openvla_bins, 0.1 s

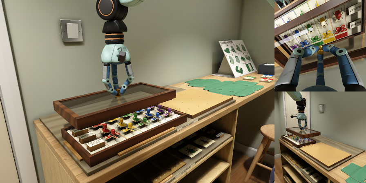R -63 -4 620, 4 97 26, -98 -2 22, 11, tips 0 -13 146, 12 8 146, -12 7 146. Base. Camera 291, -3 -96 -27

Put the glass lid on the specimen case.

135 130 121 128 128 127 37 128 128 128 128 128 128 128 128 128 128 128 128
